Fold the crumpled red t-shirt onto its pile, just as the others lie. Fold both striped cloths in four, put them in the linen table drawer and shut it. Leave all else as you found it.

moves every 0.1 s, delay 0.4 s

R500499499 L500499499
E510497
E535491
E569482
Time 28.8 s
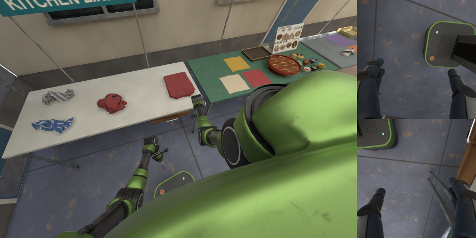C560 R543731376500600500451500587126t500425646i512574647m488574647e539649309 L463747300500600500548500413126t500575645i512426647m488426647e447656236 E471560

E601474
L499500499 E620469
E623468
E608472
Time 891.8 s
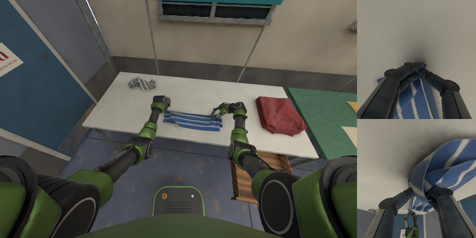C556 R569701396443582504503507400000t500495646i512507647m488508647e573640296 L471701411487598516553493584000t500510643i512502645m488502645e454638302 E500555

hold
L498499500499499499500
R501499500499500499500 L497500501498499497500
R501500501499501498500 L497501502496497494500
R501502502499501497500 L497503503494496491500
R501503503499501496500 L497504504492494488500
R501504503499500495500 L498504505491494486500
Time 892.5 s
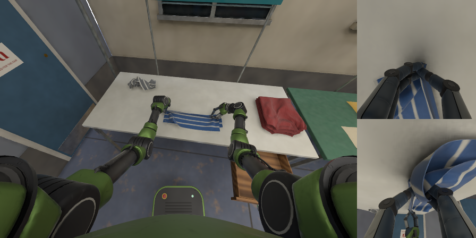C556 R569701396443582504503507400000t500495646i512507647m488508647e573640296 L471701411487598516553493584000t500510643i512502645m488502645e454638302 E500555

R501504503498500495500 L498504504490493486500
R501504503498500495500 L497503504491494487500
R501503502 L498502502493495489500
R501502501499500497500 L497501501495496492500
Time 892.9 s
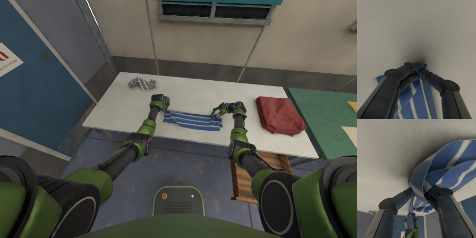C556 R570702397445583503503506400000t500495646i512507647m488508647e573640297 L471702412495599510550494587000t500510643i512502645m488501645e453634306 E500555

R501501500 L498500500
hold
hold
hold
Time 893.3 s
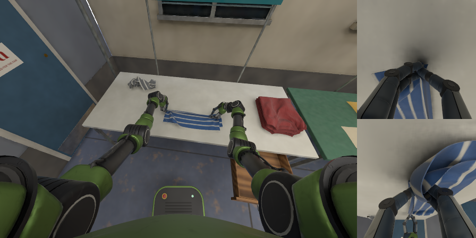C556 R570704398449586502503504400000t500495646i512507647m488508647e573638299 L471704413509600500543496590000t500510643i512502645m488502645e450627313 E500555

hold
R501500500502500499500t500529481i500476486m500477487 L498499500502500499500t500476486i500517489m500517489
R501500501503500499500t500509492i500493494m500494495 L498498501503500499500t500492495i500499497m500499497
R501500502504501499500t500485499i500514498m500513499 L498498502504500499500t500511501i500483500m500483500
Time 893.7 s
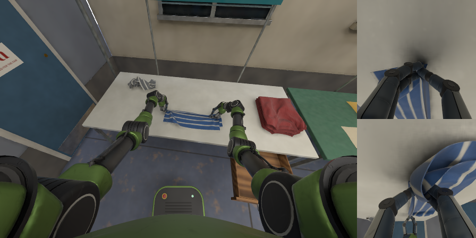C556 R570704399450586501503503400000t500495645i512507647m488508647e573638300 L471704413513599498541497591000t500510643i512502645m488502645e450625316 E500555

R502499503504501499500t500477500i500521499m500520500 L499498503504500499500t500519502i500477501m500478501
R501498503505500499500t500475501i500523500m500522501 L499498503505500499500t500521503i500471502m500472502
R500498503505500499500t500486501i500512501m500512501 L500498503505500499500t500512502i500482502m500482502
R500498502505500499500t500496501m500504501 L500498502505500499500t500503501i500491501m500491501
R500498502505500499500 L500498502504500499500m500499500
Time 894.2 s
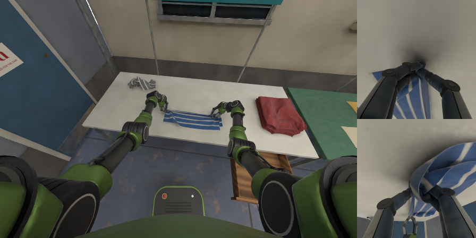C556 R570704399450587503503506400000t500492644i512509646m488510645e572638299 L471704414513599500541495591000t500511643i512497644m488496645e449626315 E500555

R500499503505500499500i500499500m500499500 L500498502505500500500t500499500
R500499503505500499500t500503499i500498500m500497499 L500498503505500500500
R500499503505500499500t500507498i500495499m500494498 L501498502505500500500
R499499503504500499500m500495499 L501498502504500499500
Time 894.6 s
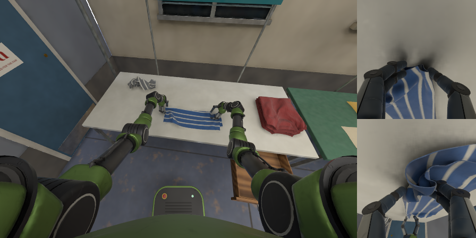C556 R570704401451587508503511401042t500470645i512529646m488529647e572639298 L471704416514599505541490591041t500530646i512472646m488472647e449627313 E500555

R499499503504500499500t500503500i500497500 L501499502504500499500
R500498503504500500500 L500499502504500499500
R500498502 L499499501
R500498501502500500500i500499500
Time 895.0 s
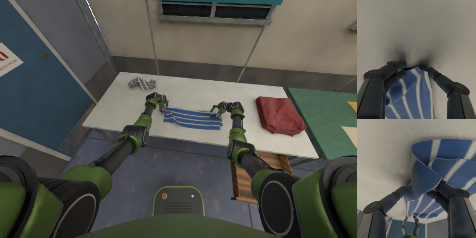C556 R571704402452587512503516401037t500473645i512527646m488526646e572640297 L471704417514598510541485590040t500529646i512472647m488472647e449629312 E500555

hold
Rt500499500 L500498499501500500500
R499499499
Rm500500501
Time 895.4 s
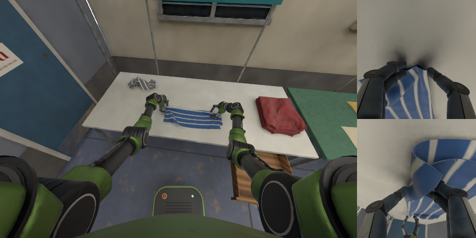C556 R571704403452587516503520402031t500476645i512525646m488523646e572640296 L471704418515598514541481589040t500529646i512472647m488472647e449630311 E500555

hold
hold
hold
hold
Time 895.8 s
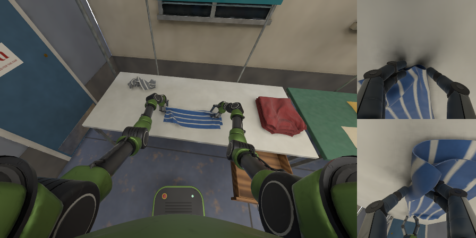C556 R571704404453587516503520402031t500475645i512524646m488523646e572640296 L471703418515598515541480589040t500529646i512472647m488472647e449630311 E500555

R498498499 L499499498
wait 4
L499498498
Rt500496501i500504501m500505500 L497497498
L495497499
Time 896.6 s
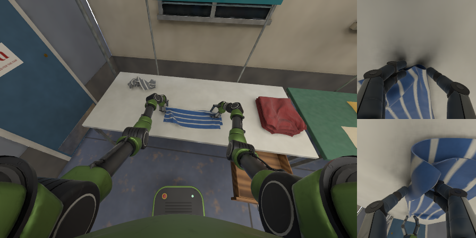C556 R570703404453587516503520402032t500475645i512524646m488523647e572641296 L471703418515598515541480589040t500529646i512472647m488472647e449630310 E500555

R500500498 L494496499
Ri500502500 L493495499
R499501498i500502500 L492494499
R499501499 L492494498
R499501499 L492494498
R500502499i500504501 L493494499
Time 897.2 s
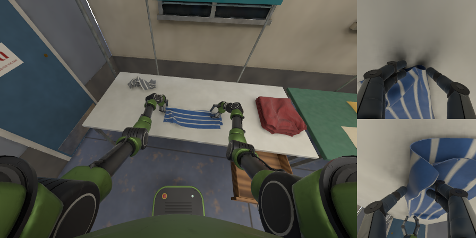C556 R570703404453587516503520402038t500472646i512527647m488528647e571641296 L470703418515598515541480589040t500529646i512472647m488472647e448631310 E500555

R500502500 L493494499
Ri500504501 L494493498
R500502502i500504501 L495491497
R501502502i500504501 L496489497
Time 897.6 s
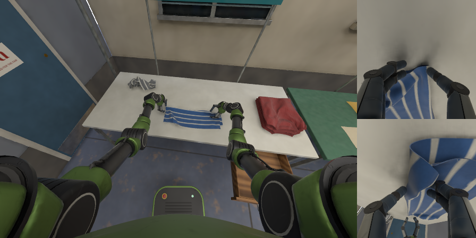C556 R570704404453587516503520402039t500471646i512526646m488528647e572640297 L468701418515598515541480589040t500529646i512472647m488472647e447631310 E500555

R501502503i500504501 L497489496
R501502503501500500500 L498488496
R501502504 L498488496
R501502504i500502502 L498488496
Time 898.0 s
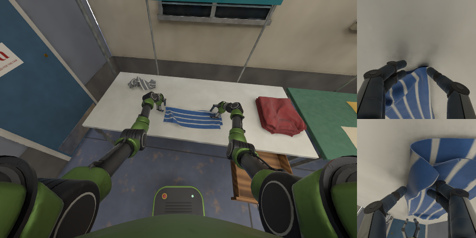C556 R571704404453587516503520402039t500471646i512527646m488528647e572640298 L466699418515598515541480589040t500529646i512472647m488472647e447632309 E500555

R501503504 L498488496
R501503504i500500502 L497489497
R501503503 L497489496
R501503503i500499501 L498488497
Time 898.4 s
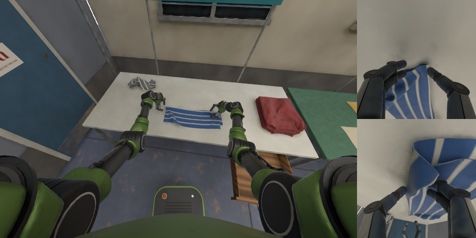C556 R571704406452586516503520402041t500471646i512530646m488528647e572639299 L465696418515598515541480589040t500529646i512472647m488472647e446634308 E500555

R501503503 L498489496
R501503504i500499501 L498488497
R501503503 L498489496
R501503503 L498488496
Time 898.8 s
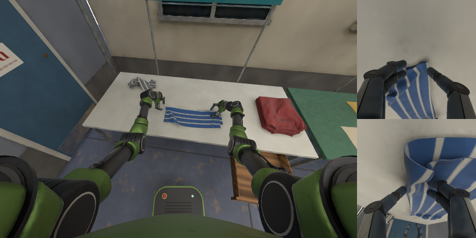C556 R572703408452587516503520402041t500471646i512530647m488528647e573637301 L464692417515598515541480589040t500529646i512472647m488472647e446635306 E500555

R501503503 L498489496
R501503503 L498490497
Ri500500501
Ri500501500
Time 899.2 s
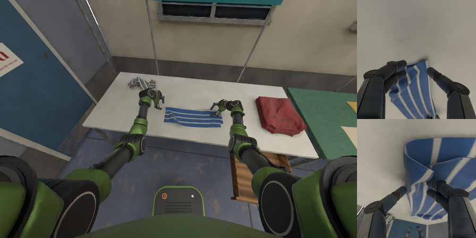C556 R572703409453587516503520402040t500471646i512528647m488528647e574635303 L464689416515598515541480589040t500529646i512472647m488472647e446636305 E500555

Ri500501500
hold
hold
L500499499
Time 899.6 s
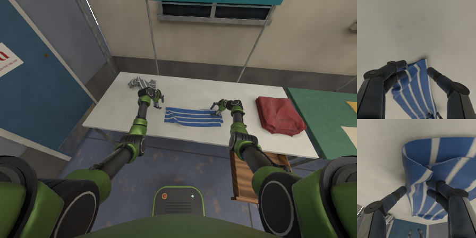C556 R572703410452587516503520402040t500471646i512528647m488528647e574633305 L463686415515598515541480589040t500529646i512472647m488472647e445637304 E500555

R499501498t500496500i500505501m500503500 Lt500504500i500496500m500496500
R499497498t500487500i500516501m500512500 L500497498t500510500i500490500m500490500
R499490498t500485500i500521500m500514500 L500495497
R497479497501499500500i500523500 L499491494
R495470495502497499500i500517499 L498487491
R491463491505494498500i500502500 L498486489500501500500
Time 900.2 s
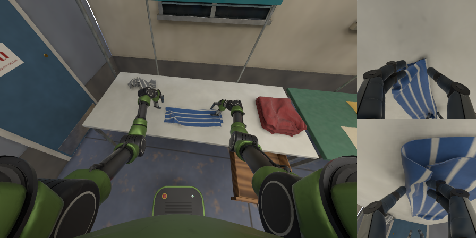C556 R573703410453587516503520402043t500469646i512528646m488530647e574633305 L463686415515598515541480589044t500531646i512470647m488470647e445637304 E500555

R486464487507490496500i500494500 L497487488499502501500
R481469483510486495500i500492500 L497490489499502502500
R477475480511482494500i500495500 L497493489498503502500
R474480478512480493500 L498495489498503502500
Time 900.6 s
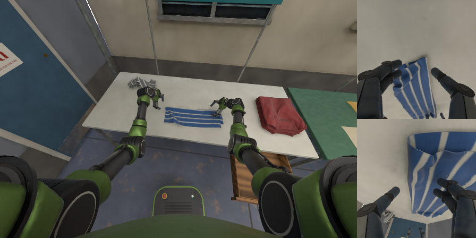C556 R571697409453587517505521402074t500456646i512551646m488542647e573636302 L463683413515598515541480589060t500539646i512462647m488463647e445638302 E500555

R473482477513480493500 L498496489498503502500
R472482476514479493500 L498496489498503502500
R472483476514479493500 L498496489499503502500
R473483476514479493500 L497496489498504502500
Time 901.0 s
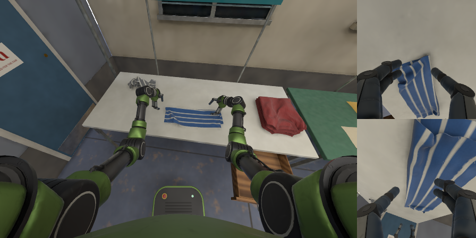C556 R566688405455587519521530407070t500456646i512544646m488542647e570642295 L462680410514598513544482588060t500539646i512462647m488462647e445640301 E500555

R473483477513479493500 L497496489
R473483477513479493500 L497496489498503502500
R472483477513479493500 L498496489498503502500
R472485476513479493500 L498496489498504502500
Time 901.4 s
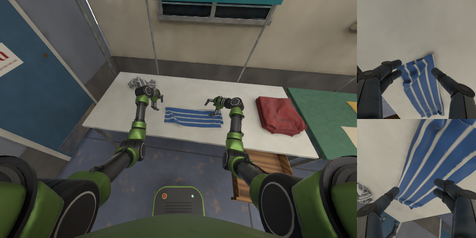C556 R557683398458588522544541420070t500456646i512543646m488542647e567647288 L462679406512599511547484587060t500539646i512462647m488462647e445640299 E500555

R472487476514479493500 L498497488498504502500
R473491476514479493500 L498498488498503502500
R473494476514479493500 L497498488499503502500
R473497476513479493500 L497498487498503502500
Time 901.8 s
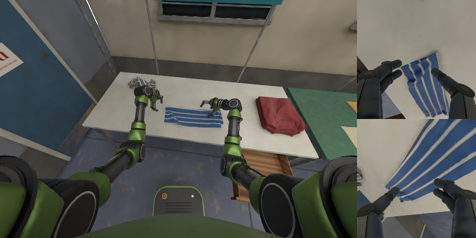C556 R549678391460588526563547439070t500456646i512543646m488542647e564650282 L461678403510599509550487586060t500539646i512462647m488462647e445641298 E500555

R473499476513479493500 L497498487498503502500
R473500477513479493500 L497499486498503502500
R473501477513479493500 L498500486498503503500
R473501477513479493500 L498499487499504503500
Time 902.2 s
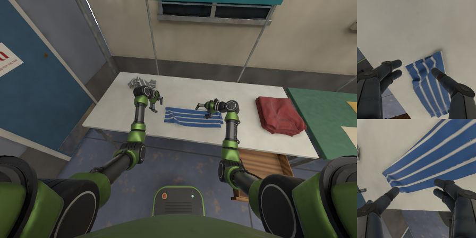C556 R541675384461587530579549462070t500456646i512543646m488542647e561653277 L460678400509599506554490584060t500539646i512462647m488462647e445642297 E500555

R473501476513479493500 L498499487499504502500
R473501476514479493500 L497499487498503502500
R473501476514479493500 L497499486498503502500
R473502476514479493500 L497499487498503502500
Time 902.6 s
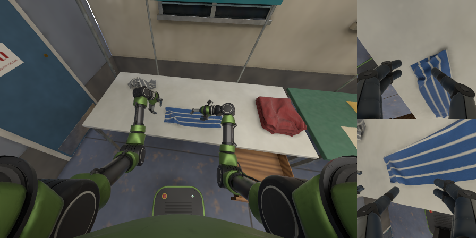C556 R532675377461586534588545488070t500456646i512543646m488542647e559655272 L459678396506600504557493582060t500539646i512462647m488462647e445644295 E500555

R474502477513479493500 L498498487498503502500
R474503476513479492500 L498497487498503502500
R474504477513479492500 L498497486498503502500
R473504476513479493500 L498496486498503502500
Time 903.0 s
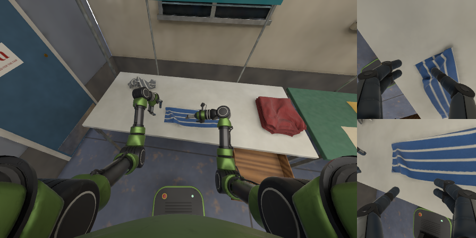C556 R523676370460583538591537515070t500456646i512543646m488542647e556656268 L458677392504600502560496580060t500539646i512462647m488462647e445645293 E500555

R473505476513479493500 L497496486498503502500
R473505476514479493500 L497495487499504502500
R474505477514480493500 L497495487498504503500
R476505479512481493500 L498495488
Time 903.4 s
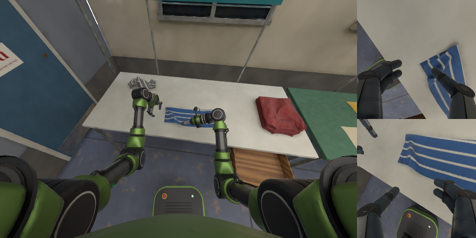C556 R515677363458581541588525541070t500456646i512543646m488542647e555657264 L458677388502600500563499578060t500539646i512462647m488462647e445646291 E500555

R479504481511483494500 L498496489498503502500
R483503485508487495500 L499497491
R488503489506490497500 L499498493
R493501493
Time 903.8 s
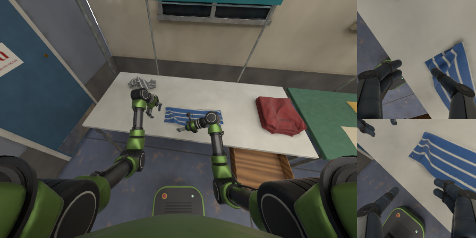C556 R507679356455578543578511562070t500456646i512543646m488542647e553658260 L457676384499600499566502575060t500539646i512462647m488462647e445647290 E500555

hold
hold
hold
hold
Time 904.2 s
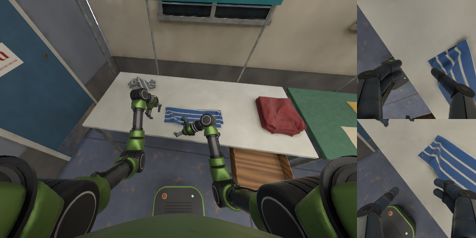C556 R501680351453577543568501573070t500456646i512543646m488542647e552658257 L456675382498600497567503574060t500539646i512462647m488462647e445648289 E500555

hold
hold
R501500499
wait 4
B501504495
B502510487
B503518478
B505525469
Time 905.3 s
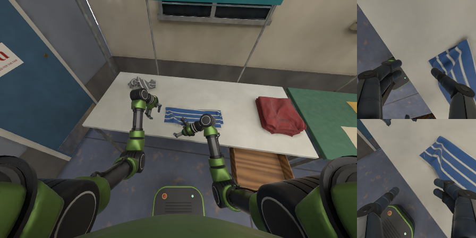C556 R501680351452577543567500574070t500456646i512543646m488542647e552658257 L456675381498600497567504574060t500539646i512462647m488462647e445648288 E500555

B507532459
L498499500500500500500 B509538451
B510544444
B512550437
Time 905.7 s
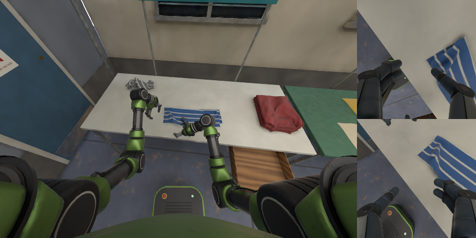C556 R500680351452576543567501574070t500456646i512543646m488542647e551659257 L456675381498600497567504574060t500539646i512462647m488462647e443648289 E500555

B513554431
L499500499 B515557426
B515560423
B516563420
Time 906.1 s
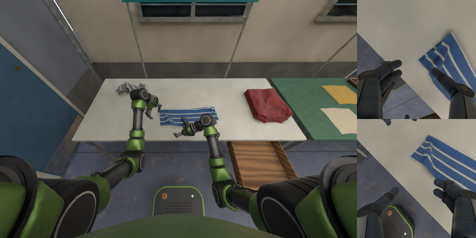C556 R501680351452577543567500574070t500456646i512543646m488542647e552658257 L456675382498600497567504574060t500539646i512462647m488462647e444648289 E500555

B517564418
B517564417
B517564417
B516563419
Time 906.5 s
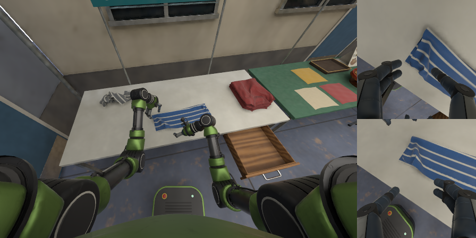C556 R501680351452577543567500574070t500456646i512543646m488542647e552659258 L456675382498600497567504574060t500539646i512462647m488462647e444648289 E500555

B515561422
B514557426
B514554430
B513550436
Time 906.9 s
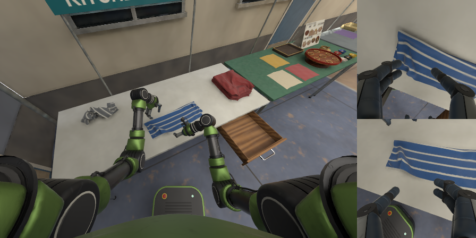C556 R501680351452577543567500574070t500456646i512543646m488542647e553658257 L456675382498600497567504574060t500539646i512462647m488462647e445648289 E500555

B511545443
B509539450
B507532458
B505526467
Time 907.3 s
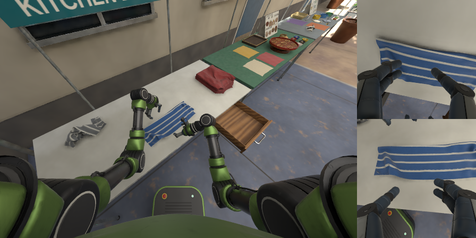C556 R501680351452577543567500574070t500456646i512543646m488542647e553659257 L457675382498600497567504574060t500539646i512462647m488462647e445648289 E500555

B504519476
B502511485
B501504494
hold
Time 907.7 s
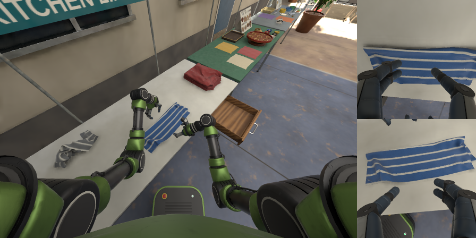C556 R502680351452577543567500574070t500456646i512543646m488542647e553658257 L457675381498600497567504574060t500539646i512462647m488462647e446648288 E500555

R502499499
hold
hold
hold
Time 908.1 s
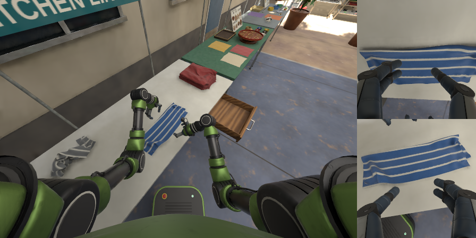C556 R502680351452577543567500574070t500456646i512543646m488542647e553659257 L457675381498600497567504574060t500539646i512462647m488462647e446648288 E500555

L500503500
L501507500
L501516501
L501524501
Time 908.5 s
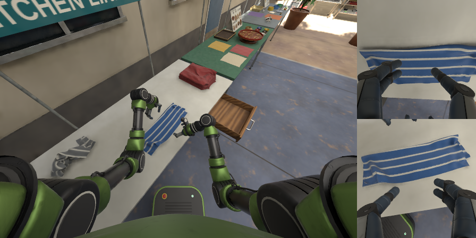C556 R501680351452577543567500574070t500456646i512543646m488542647e552658257 L456675381498600497567504574060t500539646i512462647m488462647e444648289 E500555

L501532502500501500500
L501538503
L501541504
L501542504
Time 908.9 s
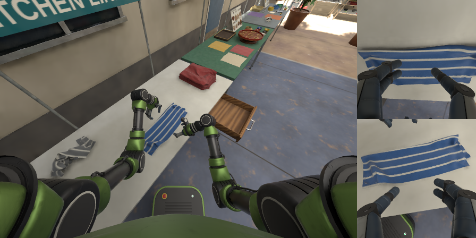C556 R501680351452577543567500574070t500456646i512543646m488542647e552658257 L456677382498600497567504574060t500539646i512462647m488462647e445648288 E500555

L501540503
L501536503501501500500
L501529501
L501523501
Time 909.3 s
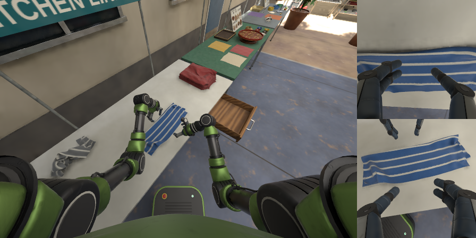C556 R501680351452577543567500574070t500456646i512543646m488542647e552658257 L457688383498600497568504573060t500539646i512462647m488462647e445649287 E500555

L501518500
L500514499
L500510499
L500506499
